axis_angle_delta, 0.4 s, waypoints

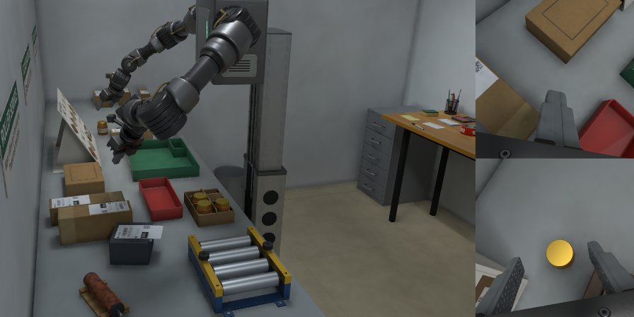R 500 -736 952, 42 -47 -78, -74 -67 0, 74. L 446 90 975, 36 -45 -81, -78 -62 0, 0. Base. Camera 423 1664 1570, -24 -91 -35, -97 24 4

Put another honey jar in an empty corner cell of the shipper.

right position: 1.3 -1.5 -3.8; gripper: 6.6
left position: 0.0 0.0 0.0
